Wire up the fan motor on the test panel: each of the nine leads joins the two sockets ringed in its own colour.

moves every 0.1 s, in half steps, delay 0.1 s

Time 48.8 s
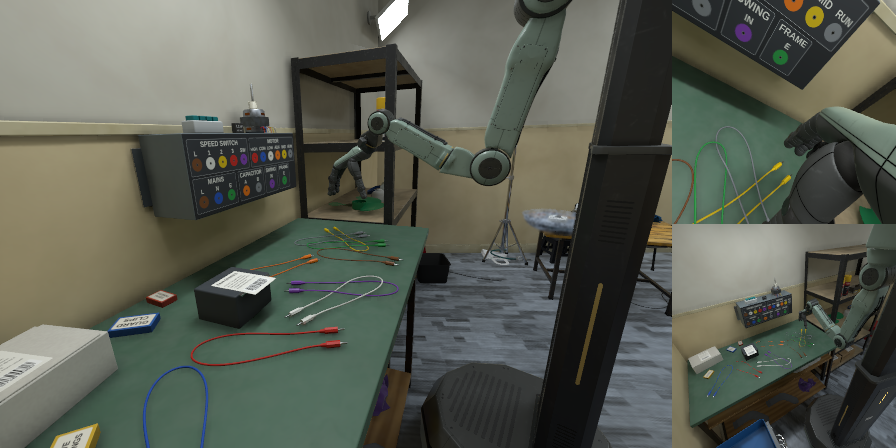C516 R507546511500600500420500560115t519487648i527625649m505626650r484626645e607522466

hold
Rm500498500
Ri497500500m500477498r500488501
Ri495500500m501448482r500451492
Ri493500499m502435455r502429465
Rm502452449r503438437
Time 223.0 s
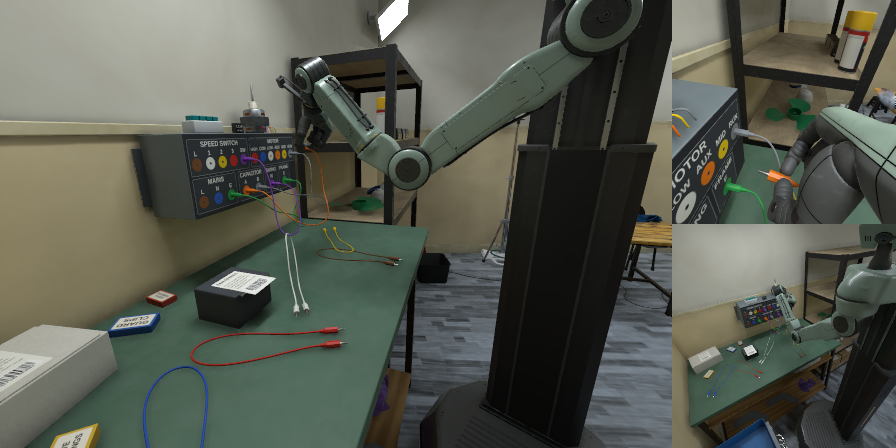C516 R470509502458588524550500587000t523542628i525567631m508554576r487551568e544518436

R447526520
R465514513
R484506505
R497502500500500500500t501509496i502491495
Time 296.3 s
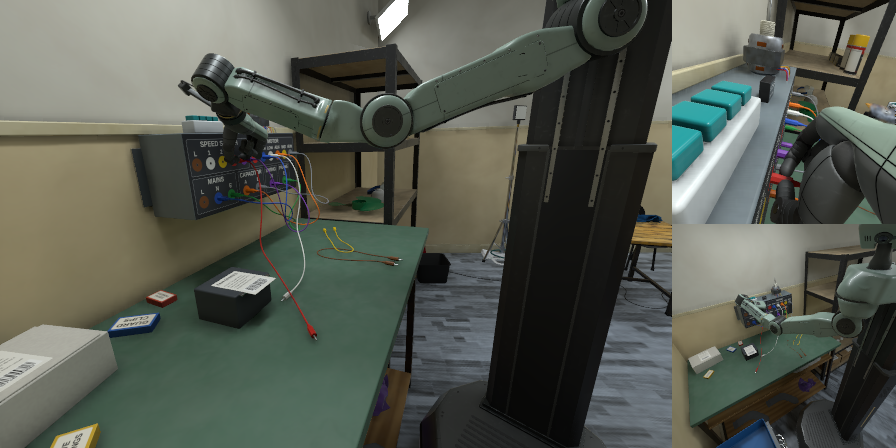C516 R432513458466588534549486586000t520543629i525566632m508554576r487551567e523492409

R502498497t501499500i500501500
R520484490t501499500i500501500
R539470479500496500500t500497500i499503500
R541480466500486497500t500493500i499508499m500499504r500499504
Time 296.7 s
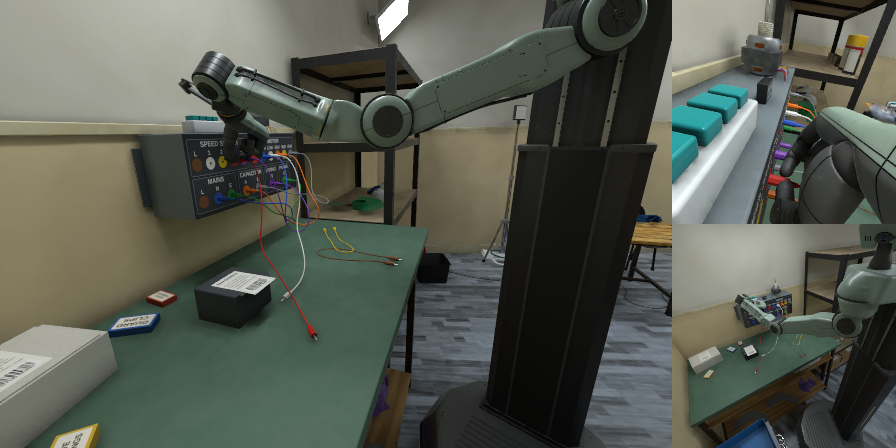C516 R434512457466588534550486586000t520541629i524568633m508553576r487551567e524493409

R536498457499474494500t501494500m500500507r500497507
R532510454499468494500t502497500i500505498m500499509r500497508
R535516451499464494500t502501500m500500507r500499507
R537518448500458493500t501502500m500500506r500500506
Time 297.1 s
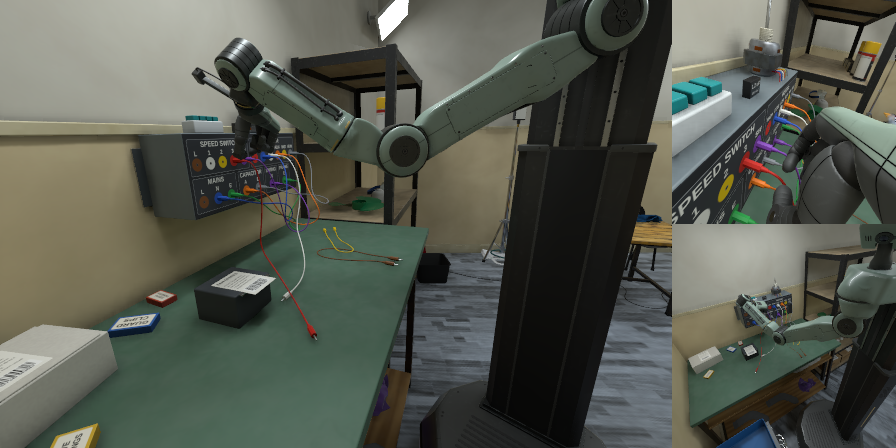C516 R442510448463589527534486593009t521535629i524575631m508553583r487548573e532508405

R537526448502452491500
R538538451502448491500
R534548455500446490500m500500501
R530556457499444492500
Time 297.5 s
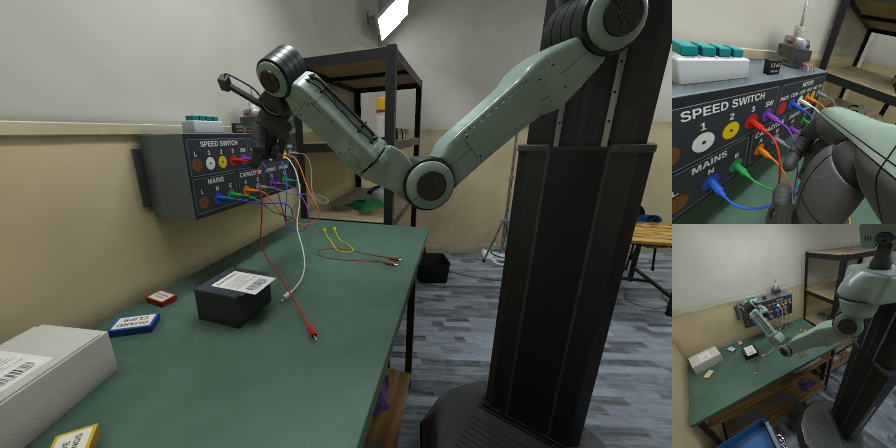C516 R450516436461591514498484599008t522537629i524576630m508552589r487548579e544524403

R527560458498444493500
R527564455496444492500
R526564452494444495500
R528564451492444497500
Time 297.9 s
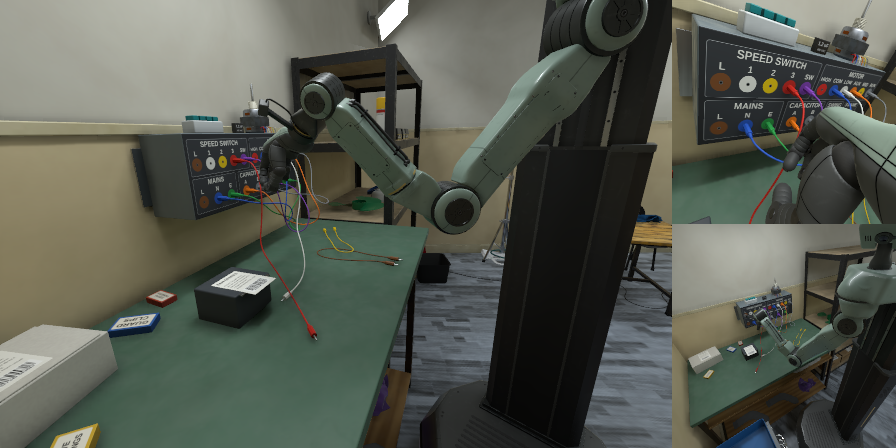C516 R457529426465594497456487589007t522537629i524576630m508552589r487548579e559537405

R532564449491444498500
R537564445491444498500
R540564445492444497500
R541564446492442494500
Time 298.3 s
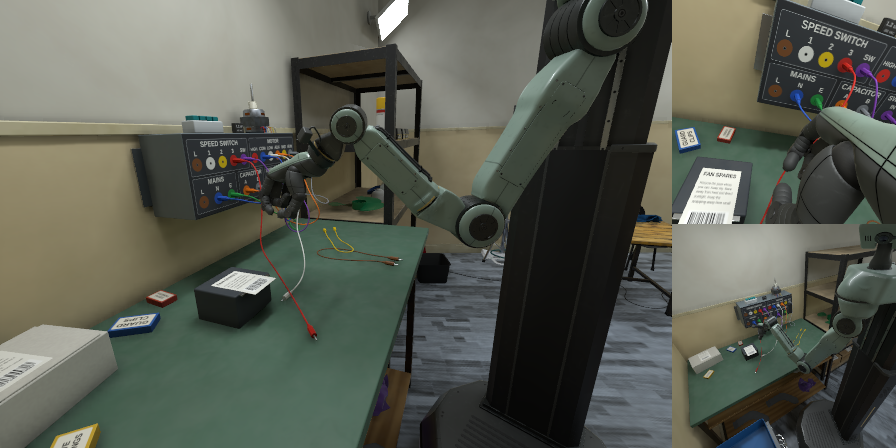C516 R464543413472594478422491562007t522537629i524576630m508552589r487548579e575546409

R542566449493442492500
R541566453493444492500
R540568457493444490500
R539568462493444490500
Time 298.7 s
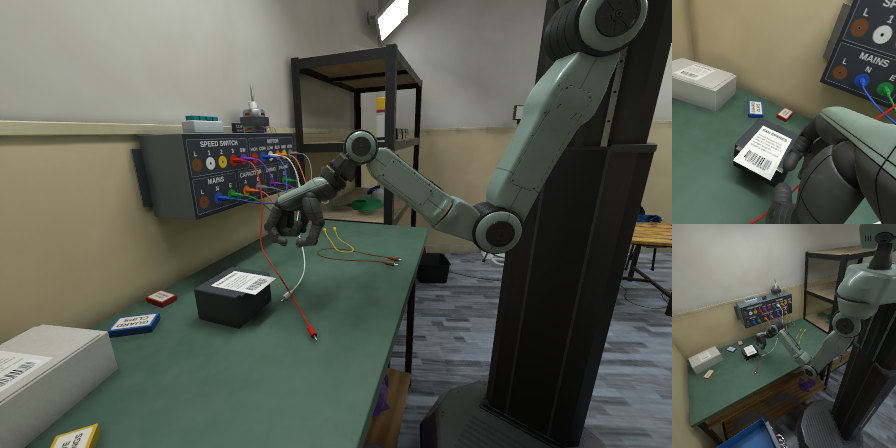C516 R474557401489593466403497524007t522537629i524576630m508552589r487548579e585550411

R538568466490446493500
R539570469490448497500
R534568475490456500500
R524564485490470500500
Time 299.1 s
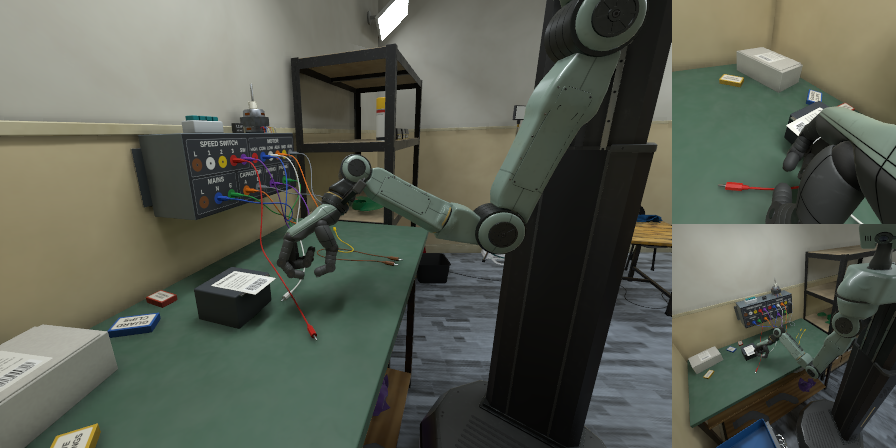C516 R484572393509592461402502482007t522537629i524576630m508552589r487548579e588551412

R513548492493482500500
R505522496
hold
hold
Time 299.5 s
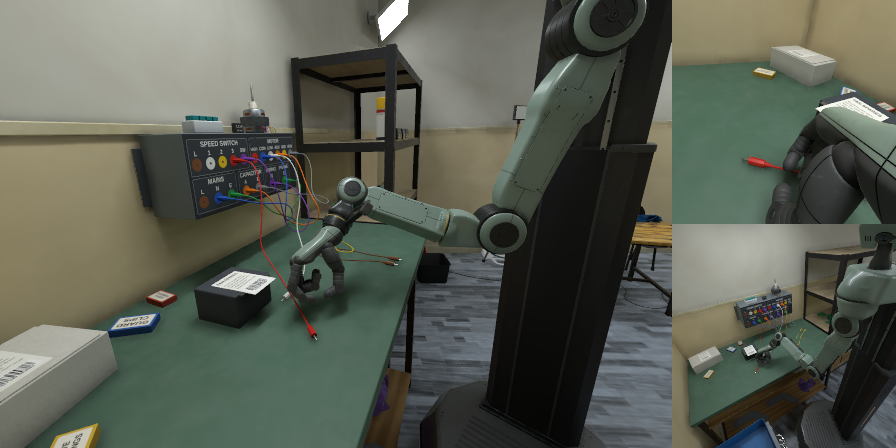C516 R488582390515590458406500467007t522537629i524576630m508552589r487548579e589551413

hold
R495506476502508501500
R490514450502514501500
R483520439500514500500
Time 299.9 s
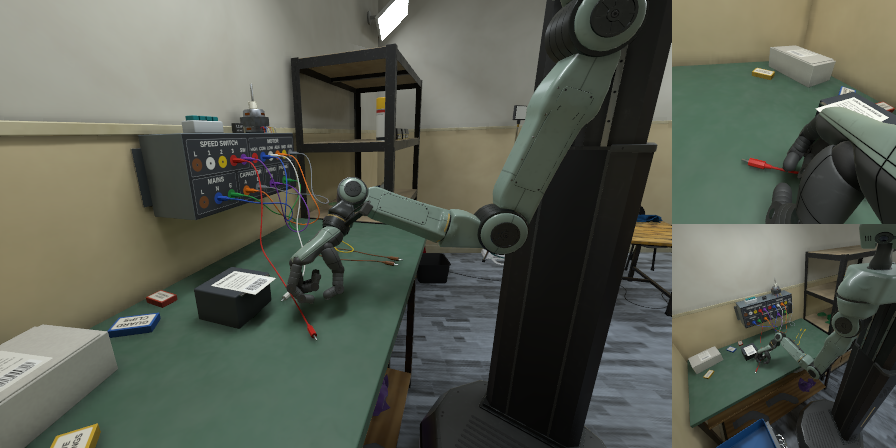C516 R487582389513590458405500469007t522537629i524576630m508552589r487548579e590551412

R475520443500514500500
R482526464
R495532484
R501528496
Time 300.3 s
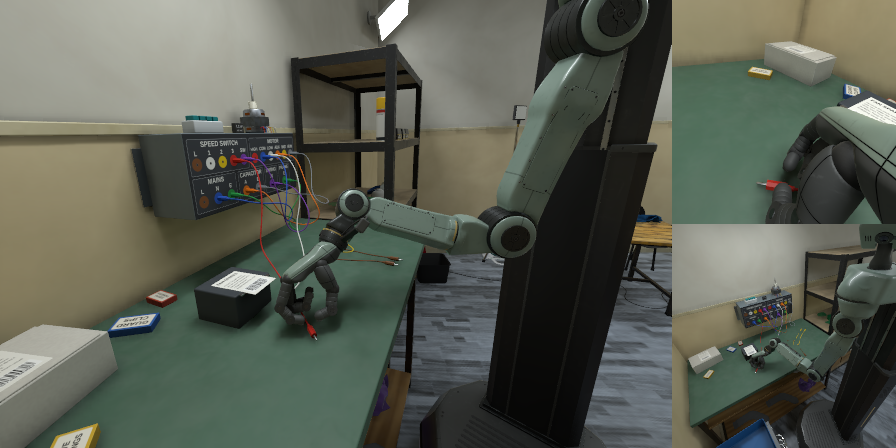C516 R483587377510590458403501478007t522537629i524576630m508552589r487548579e591552409

R501518498
R502510501
hold
hold
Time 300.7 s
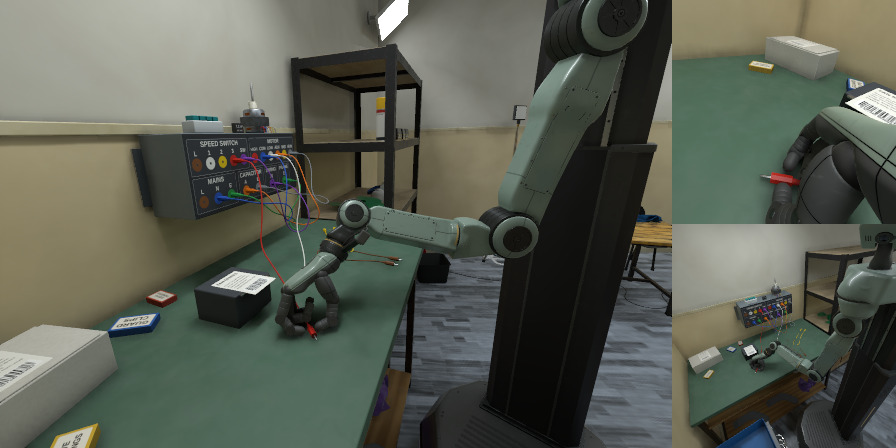C516 R484592377510590457403500478007t522538629i524576630m508552589r487548579e592552409

Ri500498500
Rt500504500i500495500
hold
Ri501495500
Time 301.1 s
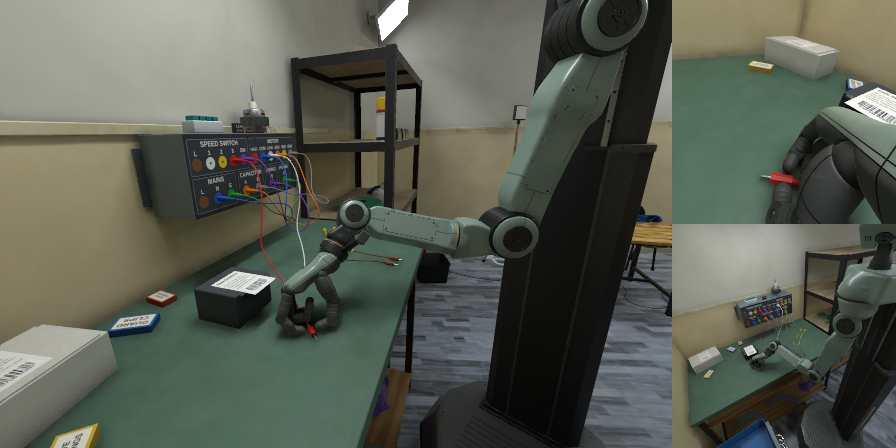C516 R484592377510590457403500478006t522538628i524574631m508552589r487548579e592552409

Rt500502500i501495500
Rt500502500i501495500
Rt500498500i499500500
Rt500500499i500499499
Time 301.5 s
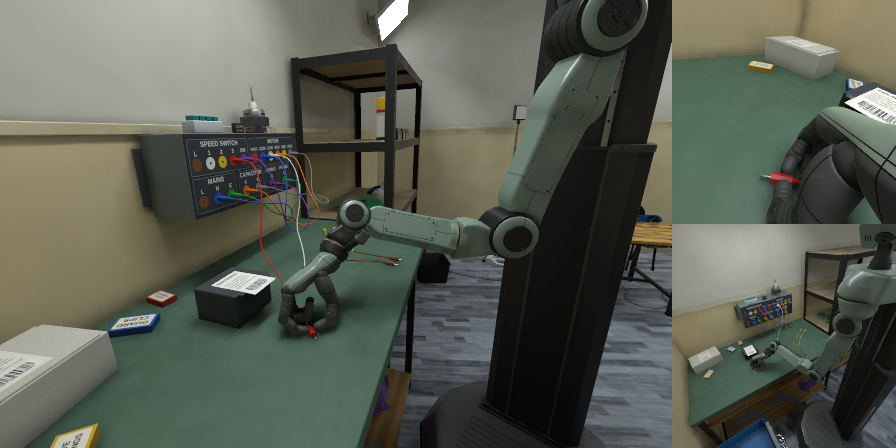C516 R484592377510590457403500478000t523541629i525568631m508552589r487548579e592552409

Rt500503498i500497497m500500497r500500497
Rt500505498i501495497m500500496r500500496
hold
Rt500503499i500497499m500500496r500500497
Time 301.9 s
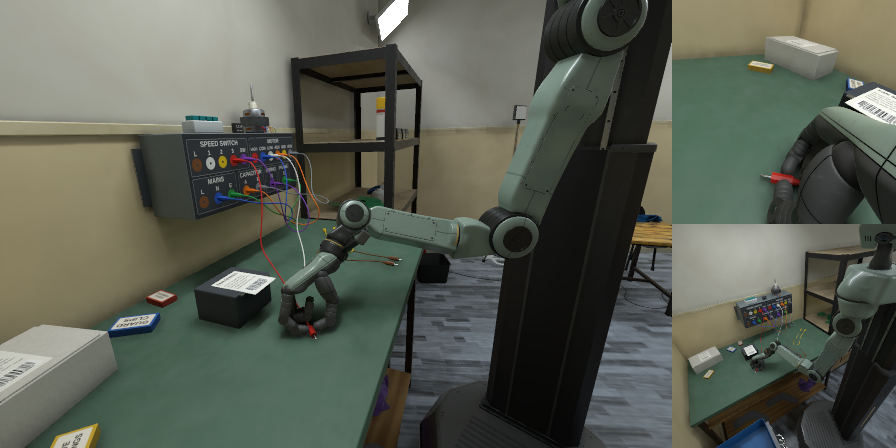C516 R484592377510590457403500478000t522541628i525568630m508553587r487548577e592552409

Rt500502500i500498500m500500496r500500497
Rm500500496r500500497
Rm500500497r500501497
R500496500t500503499
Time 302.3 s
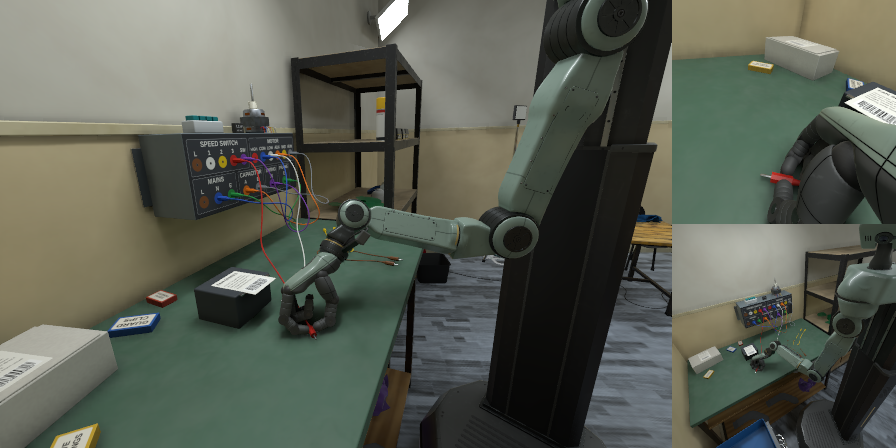C516 R484592377510590457403500478000t522542628i525568630m508553582r487548573e592552409

R498478499i501496498m500501497r500501498
R497456498t501504498r500501498
R498430499t501505498i501495498m500501497r500501497
R496414505500504500500m500501497
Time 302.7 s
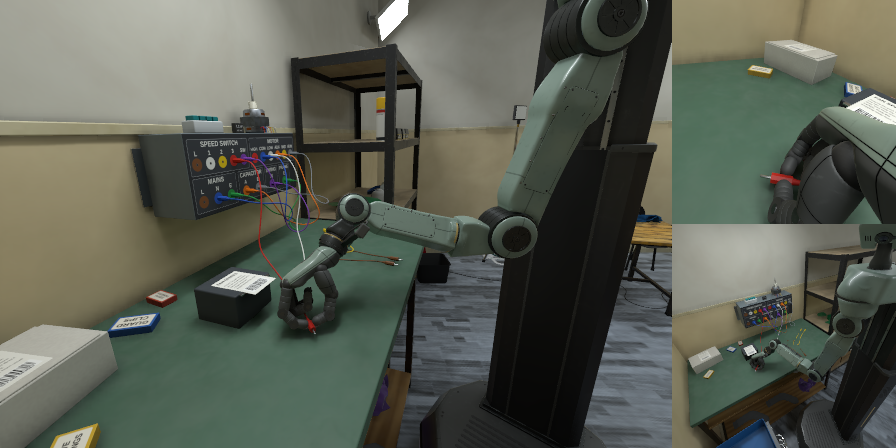C516 R483587377510590457402500478000t522542629i525567630m508553579r487550570e591552409

R492410527503520500500t501506498i501495498r500501498
R491416551504536498500t500507497i501494497
R490432566504546501500t500508496i501493496
R489446574505552504500t500509496i501492496
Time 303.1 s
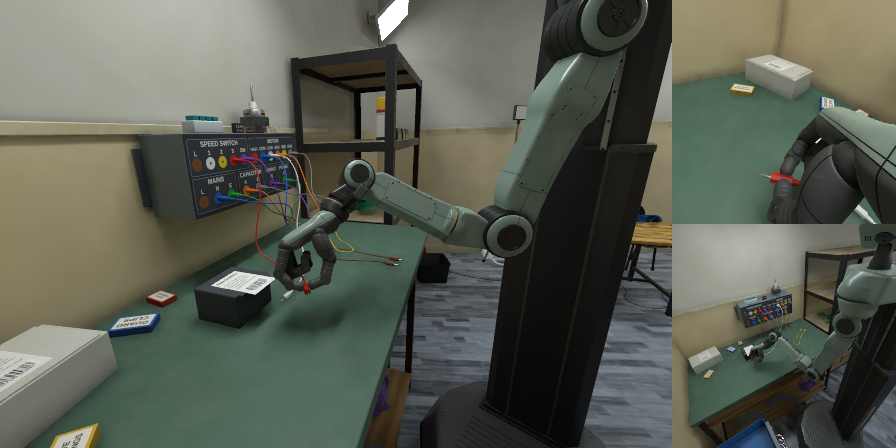C516 R482568382503591458400500493000t523542629i525567630m508554576r487551568e589551409

R491452578504554505500t501510495i502491495
R493452578502554507500i502490495
R495450579502554507500
R495446579502554507500
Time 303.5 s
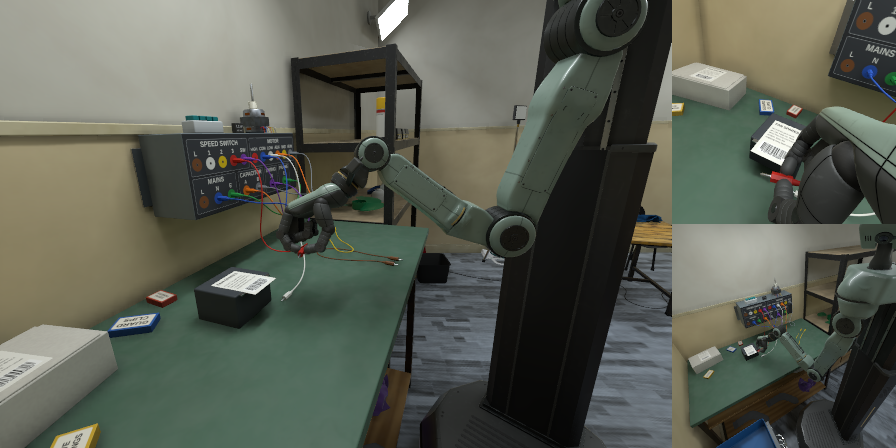C516 R479556399484591462405496532000t522542629i525567630m508554576r487551568e591552410

R495442576502554507500
R494438574504554508500
R494438571505556506500
R492438570504556505500
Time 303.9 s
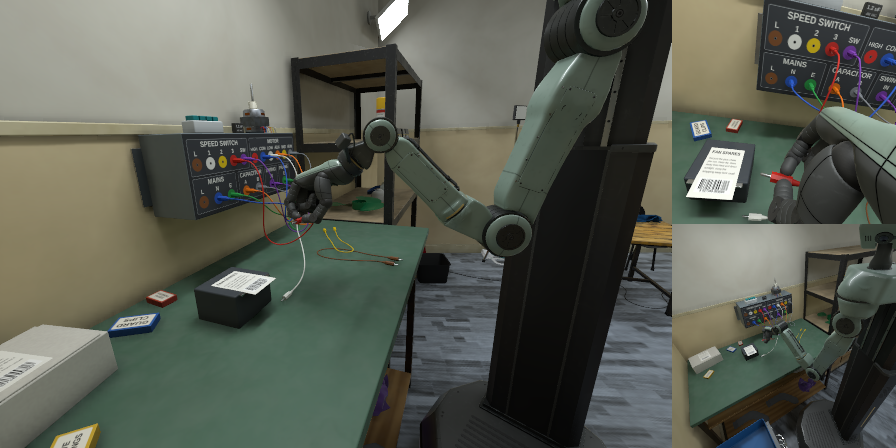C516 R477543417465590474426491567000t522542629i525567631m508554576r487551568e588551410

R491440571502554504500
R490444576502554504500
R493444578504556505500
R497442576505556506500
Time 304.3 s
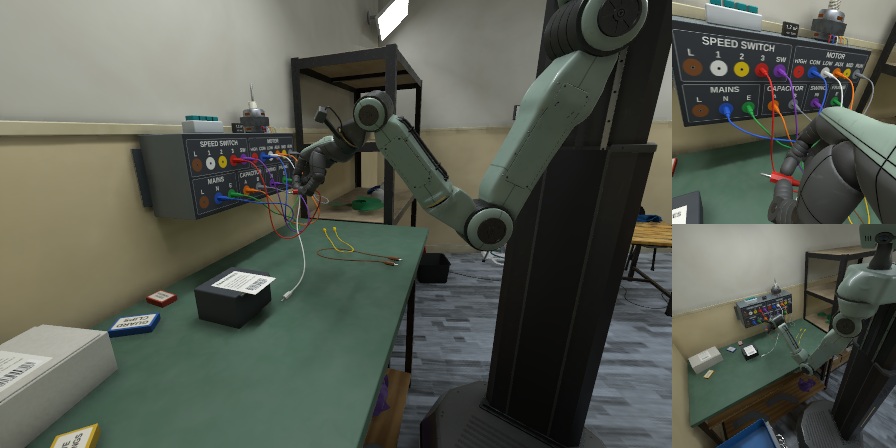C516 R475530433454588491460488591000t522542629i525567631m508554576r487551568e577547409

R501440574507556508500
R504438574507554508500
R504438571504554508500
R499440567503554510500
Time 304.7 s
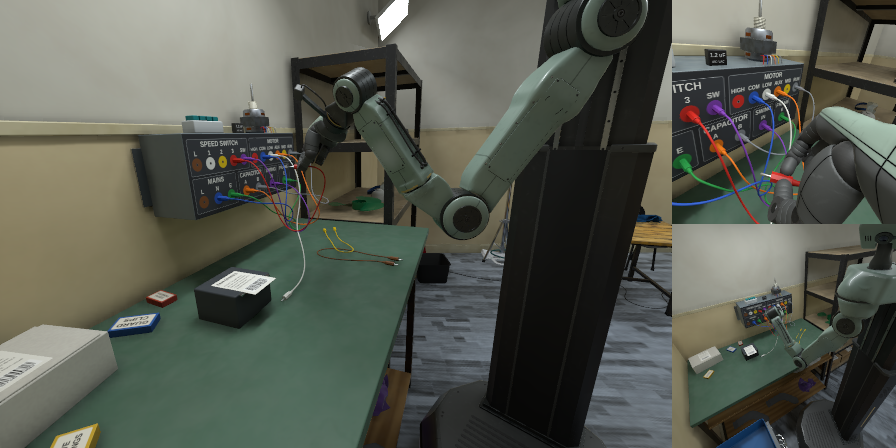C516 R475516451450585514501484599000t522542629i525567631m508554576r487551568e563540410

R482446567501554508500
R463458565498548506500
R440488555493534500500
R426518544488518493500
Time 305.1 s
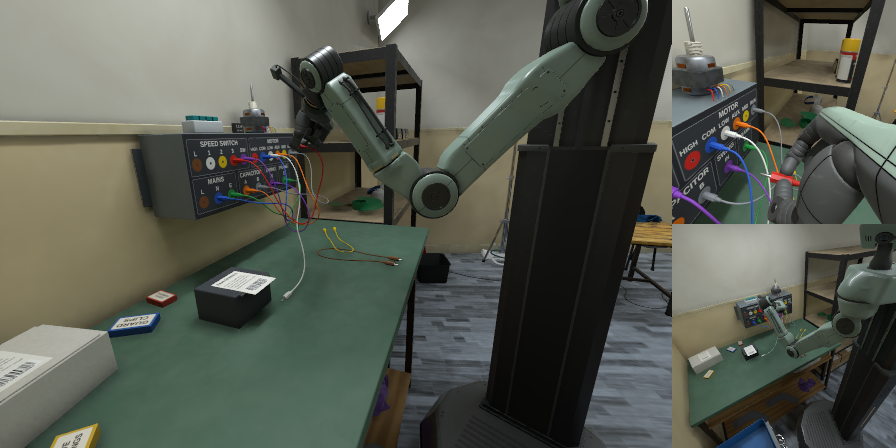C516 R471505466453582533540486591000t522542629i525567631m508554576r487551568e548527413

R424534537488510493500
R429538531489506494500
R438532526491504496500
R450522520
